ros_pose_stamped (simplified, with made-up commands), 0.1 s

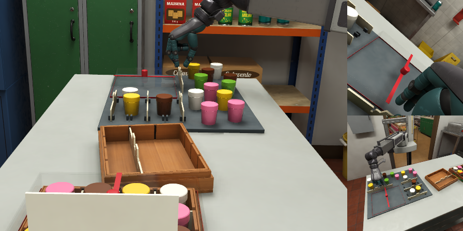R 732 -334 963, 0 0 -100, 100 8 0, 12, tips 15 34 122, 24 61 123, 6 61 123, -9 32 78, -18 32 70. Base. Camera 713 944 1240, 3 -94 -33, -100 -4 3
pose: {position: {x: 0.7316, y: -0.3344, z: 0.9634}, orientation: {x: 0.677, y: 0.736, z: 0.002, w: 0.001}}
gripper: {position: 0.0118}
thumb: {thumb_x: 0.0147, thumb_y: 0.0341, thumb_z: 0.1222}
index: {index_x: 0.0236, index_y: 0.0608, index_z: 0.1225}
middle: {middle_x: 0.0063, middle_y: 0.0611, middle_z: 0.1227}
ring: {ring_x: -0.0091, ring_y: 0.0316, ring_z: 0.0782}
little: {little_x: -0.0184, little_y: 0.0322, little_z: 0.0699}
base: {forward: 0.0000, left: 0.0000, turn_left: 0.000}

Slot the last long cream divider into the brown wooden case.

pose: {position: {x: 0.7313, y: -0.3330, z: 0.9562}, orientation: {x: 0.680, y: 0.733, z: -0.002, w: 0.002}}
gripper: {position: 0.0117}
thumb: {thumb_x: 0.0148, thumb_y: 0.0333, thumb_z: 0.1223}
index: {index_x: 0.0236, index_y: 0.0606, index_z: 0.1227}
middle: {middle_x: 0.0068, middle_y: 0.0609, middle_z: 0.1227}
ring: {ring_x: -0.0092, ring_y: 0.0314, ring_z: 0.0778}
little: {little_x: -0.0180, little_y: 0.0324, little_z: 0.0700}
